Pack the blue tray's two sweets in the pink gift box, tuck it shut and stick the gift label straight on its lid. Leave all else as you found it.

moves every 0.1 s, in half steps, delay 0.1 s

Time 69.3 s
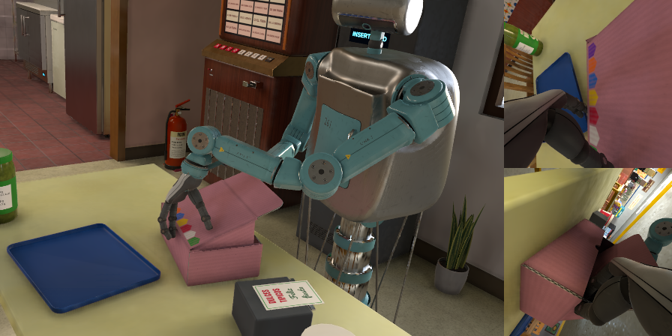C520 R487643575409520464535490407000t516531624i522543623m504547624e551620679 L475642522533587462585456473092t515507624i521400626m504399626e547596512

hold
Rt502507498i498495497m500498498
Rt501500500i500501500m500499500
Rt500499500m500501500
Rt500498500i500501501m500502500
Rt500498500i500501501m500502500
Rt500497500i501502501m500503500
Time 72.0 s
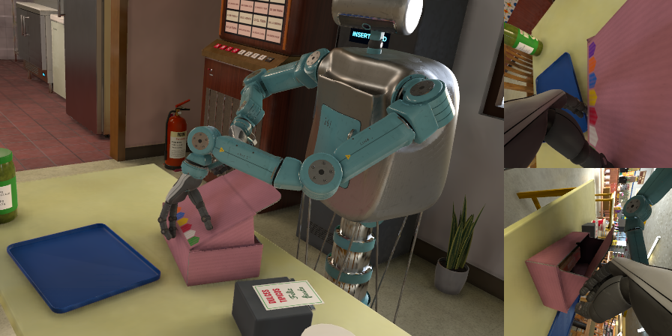C520 R483624590436571473536497407012t515533624i521560626m504560625e509577695 L475642522533587462585456473092t515507624i521400626m504399626e547597512

R494462481517496464500
R515470466518496463500
R534476451518496463500
R548480442517496464500 Lt501500500
R555484436513498470500
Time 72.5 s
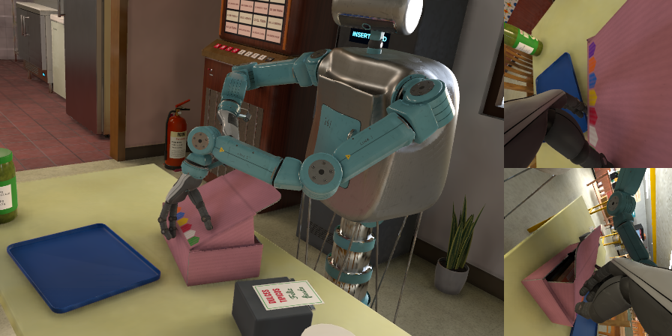C520 R485617584460590483538499407012t515533624i521560626m504560625e499574684 L475642522533587462585456473092t515507624i521400626m504399626e547597512

R561488430510500478500
R566492429505500488500
R569496430
R561498439e485510422
R544498453
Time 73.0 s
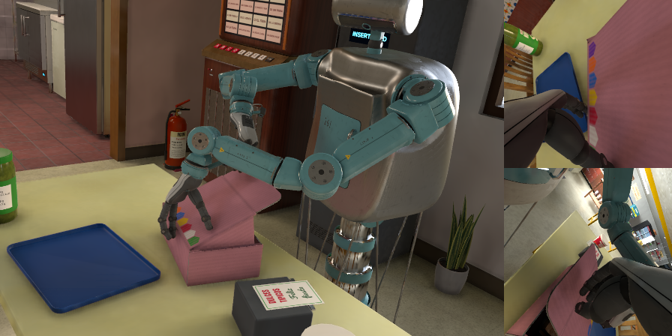C520 R504614564476597490539500408012t515533624i521560626m504560625e489578658 L475642521533587462585456473092t515507624i521400626m504399626e547596512

R526498472
R511500488 Lt500499500
hold
hold
L500500500
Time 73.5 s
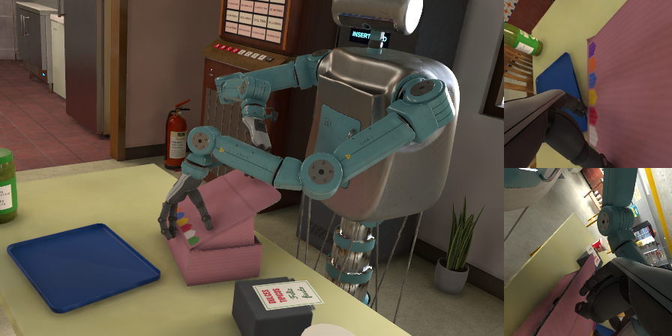C520 R508614559476596490539500408012t515533624i521560626m504560625e489579653 L475642521533587462585456473092t515507624i521400626m504399626e547596512

R502500499
R508508493502500496500
R516518488503500495500
R523536490503502492500
R529550496505502490500
R531560505505500488500i500501500
